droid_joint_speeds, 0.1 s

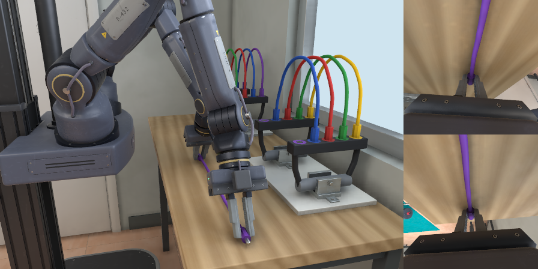R joints 14 43 -22 111 -86 28 -37, 374 -488 16, 0 -50 -87, 100 -1 0, 15. L joints -52 78 -10 78 -22 67 -22, 377 -66 16, -4 50 -87, -100 -8 0, 15. Torso joints 502. Base. Camera 185 -989 376, 20 93 -30, 98 -22 -1

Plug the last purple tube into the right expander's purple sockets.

[0.26, -0.48, 0.26, 0.01, 0.77, -0.06, -0.95, 1.00, -0.03, -0.42, 0.01, 0.35, 0.02, -0.24, 0.09, 1.00, 0.001, 0.000, 0.000, 0.00]
